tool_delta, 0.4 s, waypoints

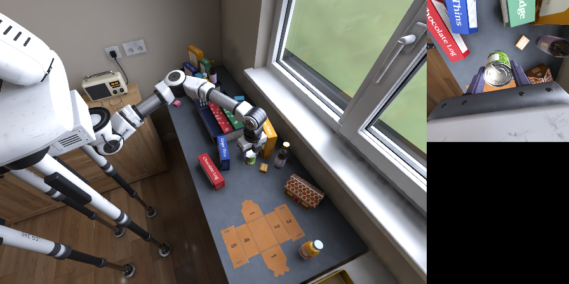R 119 722 493, 1 100 -1, 90 0 43, 52. Base. Camera 921, -5 78 62, 100 6 0

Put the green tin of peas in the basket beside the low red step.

R648496480500500452492 B500500500
